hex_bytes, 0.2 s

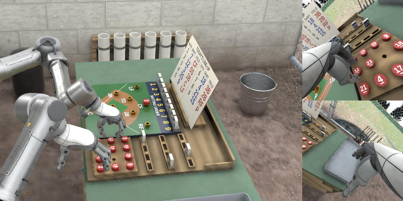R -147 849 903, 0 100 0, 98 0 18, 104, tips 9 -10 133, 25 112 135, 7 113 135, -11 113 131. L -103 1122 1362, 0 100 0, -98 0 -18, 35, tips 14 -25 134, 25 -76 135, 7 -76 135, -11 -43 71. Base. Camera 2039, 3 57 82, 100 -5 0

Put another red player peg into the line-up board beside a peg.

8008008008008008000008008008008008008008008008008008008007FE7FF858800800800A99800800800800800800800800800800800800800800800
